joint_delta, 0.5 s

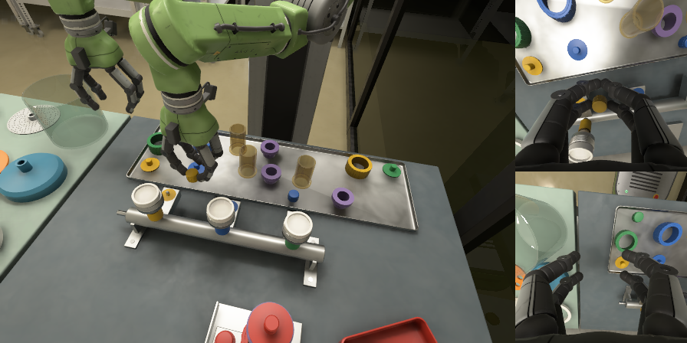R joints 15 -26 72 65 123 144 8, 441 -292 146, 0 0 -100, -19 98 0, 60, tips 18 -38 146, 18 38 146, -18 38 147, -18 -38 146. L joints -30 26 20 58 131 132 64, 534 -61 108, -1 2 -100, 13 99 1, 0, tips 19 6 146, 18 -7 147, -18 -20 146, -18 17 146. Torso joints 840. Base. Camera 852 132 518, -63 -14 -76, -27 96 4

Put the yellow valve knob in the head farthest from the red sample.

R500498501501500501500501t500500500i500500500m500500500r500499500 L473660368373606327671500t500497498i500504498m500504499r500496499 B500500500
